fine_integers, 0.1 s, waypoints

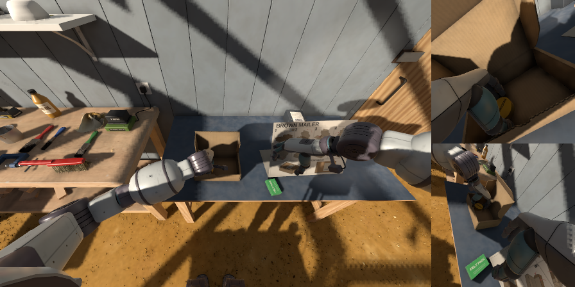R 478 -301 1004, 0 -1 -100, 76 66 -1, 78, tips 21 9 153, 30 107 155, 6 107 154. L 572 37 826, 1 0 -100, -100 1 -1, 69, tips 22 -12 154, 30 -101 155, 6 -101 155. Base. Head 0 49. Camera 142 0 1517, 66 0 -75, 0 -100 0
47817,-30085,100401,13042,28575,-109,7826,2127,861,15306,2988,10729,15478,606,10724,15415,57218,3740,82583,-22098,22213,-76,6866,2169,-1187,15350,3026,-10070,15480,571,-10117,15485,0,0,0,-15,8490

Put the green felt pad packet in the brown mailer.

47920,-30117,100442,13043,28576,-109,7793,2133,872,15309,2986,10750,15477,609,10692,15420,57224,3731,82594,-22098,22216,-78,7076,2192,-1228,15349,3022,-10180,15476,575,-10223,15479,-13,-3,-4,5,8480
